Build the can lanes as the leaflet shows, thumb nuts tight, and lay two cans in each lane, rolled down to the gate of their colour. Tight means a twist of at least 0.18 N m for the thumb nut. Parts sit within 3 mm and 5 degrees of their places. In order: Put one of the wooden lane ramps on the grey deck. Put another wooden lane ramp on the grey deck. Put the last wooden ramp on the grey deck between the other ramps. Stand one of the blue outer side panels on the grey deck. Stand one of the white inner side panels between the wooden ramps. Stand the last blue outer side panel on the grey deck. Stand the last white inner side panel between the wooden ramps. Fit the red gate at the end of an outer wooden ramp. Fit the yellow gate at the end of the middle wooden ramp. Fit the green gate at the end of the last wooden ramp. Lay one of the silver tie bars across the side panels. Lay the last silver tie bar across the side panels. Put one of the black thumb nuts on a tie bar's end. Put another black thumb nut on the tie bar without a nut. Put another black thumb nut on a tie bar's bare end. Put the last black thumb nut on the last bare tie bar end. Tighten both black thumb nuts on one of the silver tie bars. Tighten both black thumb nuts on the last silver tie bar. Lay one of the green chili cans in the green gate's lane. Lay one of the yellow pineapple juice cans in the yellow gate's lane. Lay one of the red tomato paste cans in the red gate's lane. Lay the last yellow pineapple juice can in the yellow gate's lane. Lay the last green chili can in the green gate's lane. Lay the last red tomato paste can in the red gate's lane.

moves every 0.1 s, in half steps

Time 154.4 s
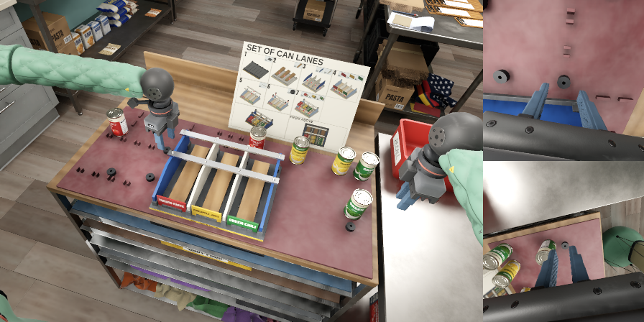C548 R604644348500600500473500404020e607612223 L451678420500600499540501592048e325611410

L493522501
hold
hold
L498498499
L498502499
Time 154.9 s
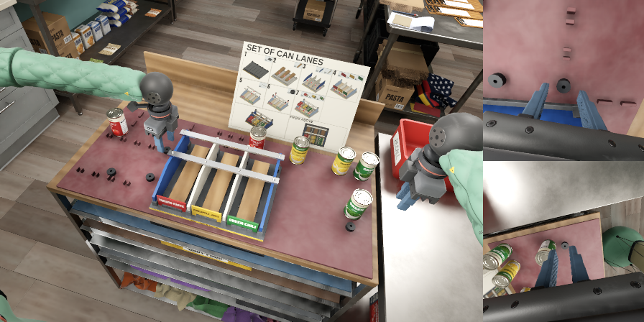C548 R604644348500600500473500404020e607612223 L450680420500600500540500592048e324612410

L498514499
L497528498
L497534498
L497530498
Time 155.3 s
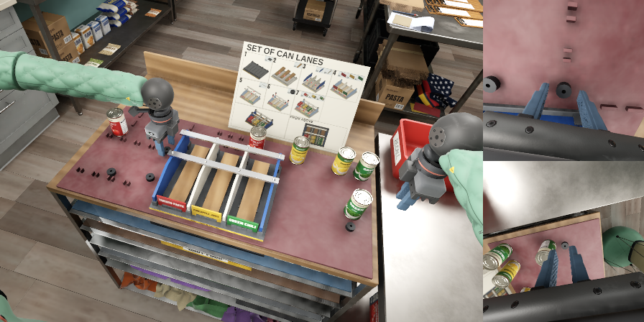C548 R604644348500600500473500404020e607612223 L450685420500600500540500592048e325615411

L498514499
hold
hold
L496498500500500500460
